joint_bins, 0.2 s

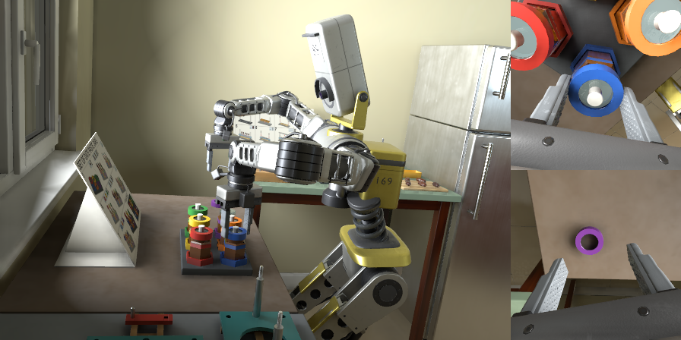R joints 127 63 -124 111 -75 84 109, 400 -300 152, 0 0 -100, 92 40 0, 69. L joints 110 56 -110 131 -83 80 -163, 328 192 106, 0 0 -100, -83 -56 0, 56. Torso joints 300. Base. Camera 344 1345 544, -4 -97 -23, -99 2 10

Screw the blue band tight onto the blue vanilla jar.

128 128 128 128 128 128 128 159 128 128 128 128 128 128 127 155 128 128 128 128
